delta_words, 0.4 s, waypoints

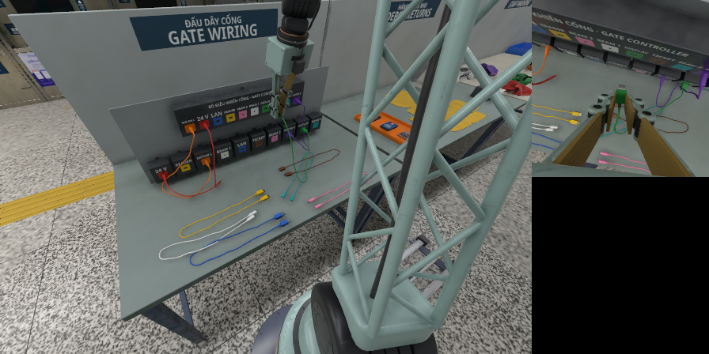R 46 359 733, -12 98 16, 80 0 60, 19. Base. Head -29 44. Camera 630, 0 70 71, 100 0 0

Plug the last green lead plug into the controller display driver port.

R left 21 down 14 away 48 cw 7 close 18 B500500500
